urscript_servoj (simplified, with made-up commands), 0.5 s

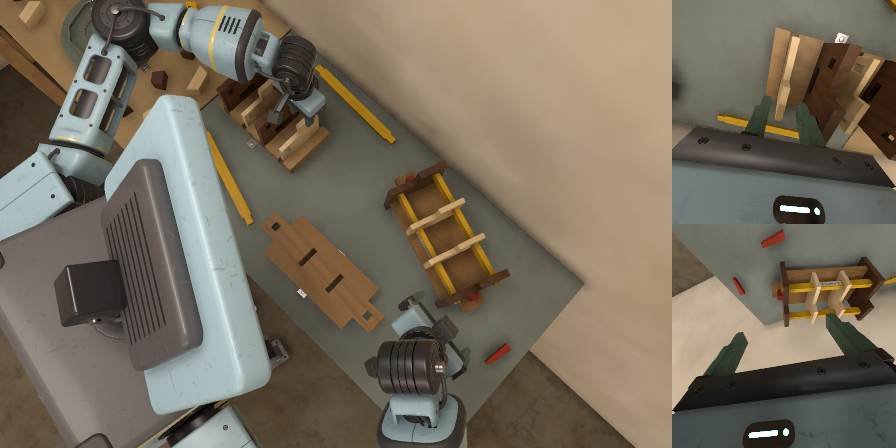R joints 100 63 -49 129 78 -104 58, 448 -299 302, 49 -1 -87, -1 100 -2, 110. L joints 119 43 -99 96 -84 86 -118, 519 230 154, 0 0 -100, -16 99 0, 36. Torso joints 452. Base. Camera 289 -210 1137, 14 19 -97, 81 -59 0
right: servoj([1.7443, 1.0970, -0.8528, 2.2560, 1.3690, -1.8159, 1.0042])
right: rq_move(0)
left: servoj([2.0786, 0.7494, -1.7291, 1.6839, -1.4719, 1.4966, -2.0542])
left: rq_move(171)
set_torso([0.452])
set_base([0.000, 0.000, 0.0000])

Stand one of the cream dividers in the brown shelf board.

left: servoj([2.0339, 0.7400, -1.7482, 1.6805, -1.5143, 1.4620, -2.0459])
